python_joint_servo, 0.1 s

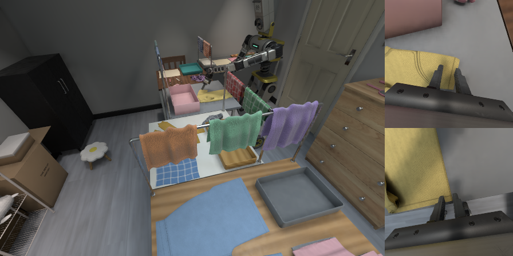R joints 19 13 -50 113 13 -105 52, 359 -51 818, 24 0 -97, 3 -100 1, 20. L joints 72 -8 -101 41 71 -48 31, 591 -86 822, 39 -21 -90, -47 -88 0, 28. Torso joints 443. Base. Camera 975 1458 1583, -12 -76 -64, -98 20 -6
right.servo_j([0.330, 0.235, -0.873, 1.971, 0.228, -1.838, 0.908])
right.gripper.move(0.020)
left.servo_j([1.260, -0.145, -1.770, 0.714, 1.235, -0.831, 0.544])
left.gripper.move(0.028)
torso.move(0.443)
base.move(0.000, 0.000, 0.000)

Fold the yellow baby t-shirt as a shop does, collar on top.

right.servo_j([0.324, 0.236, -0.878, 1.965, 0.221, -1.826, 0.910])
left.servo_j([1.248, -0.159, -1.769, 0.685, 1.235, -0.822, 0.531])
